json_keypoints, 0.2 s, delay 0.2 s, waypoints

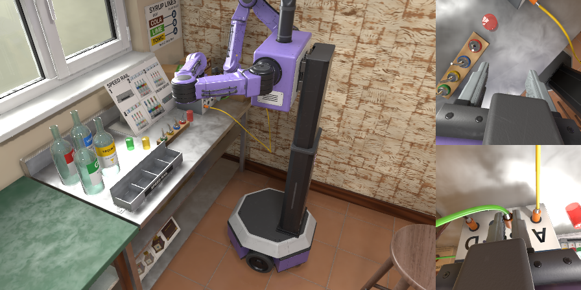R 413 -151 870, 36 -1 -93, 2 100 0, 14. L 436 58 972, 11 -24 -97, -91 -42 0, 59. Base. Camera -245 1373 1737, 33 -74 -59, -92 -40 -1
{"right": {"points": [369.7, -149.3, 981.5, 412.9, -168.1, 869.8, 413.7, -133.7, 869.7]}, "left": {"points": [422.2, 86.3, 1088.3, 399.6, 41.4, 972.4, 471.5, 74.6, 972.5]}, "base": [0.0, 0.0, 0.000]}

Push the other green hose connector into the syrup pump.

{"right": {"points": [368.1, -139.3, 947.5, 415.7, -153.0, 837.8, 417.2, -132.9, 837.8]}, "left": {"points": [421.2, 87.3, 1088.6, 398.8, 41.9, 972.8, 470.4, 75.5, 972.8]}, "base": [0.1, 0.0, 0.001]}
